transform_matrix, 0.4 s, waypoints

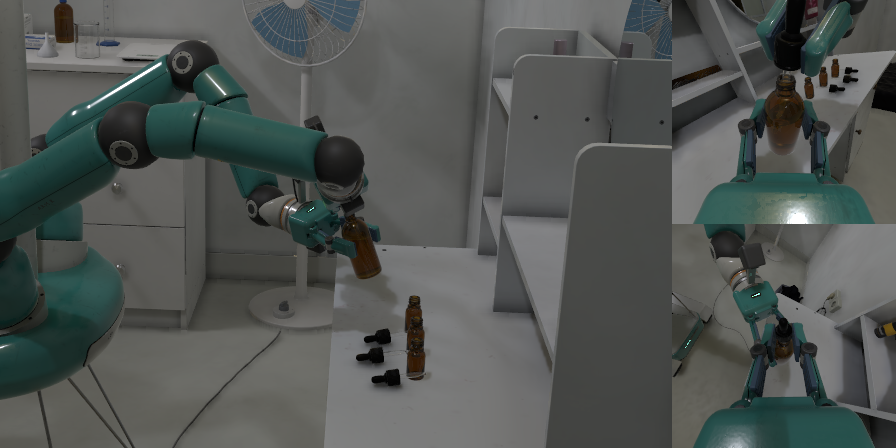R 612 -124 155, 3 87 -50, 87 22 44, 21. L 642 -116 83, 70 -71 1, -68 -68 -28, 43. Camera 624 -1796 685, -1 95 -32, 100 2 3
right matrix: -0.495 0.869 0.029 0.612 0.443 0.223 0.868 -0.124 0.748 0.442 -0.495 0.155; gripper: 0.021
left matrix: -0.206 -0.682 0.702 0.642 -0.189 -0.676 -0.713 -0.116 0.960 -0.279 0.010 0.083; gripper: 0.043

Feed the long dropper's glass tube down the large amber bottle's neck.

right matrix: -0.500 0.865 0.037 0.616 0.445 0.220 0.868 -0.124 0.743 0.451 -0.495 0.148; gripper: 0.000
left matrix: -0.209 -0.682 0.701 0.641 -0.190 -0.674 -0.713 -0.117 0.959 -0.283 0.011 0.084; gripper: 0.033
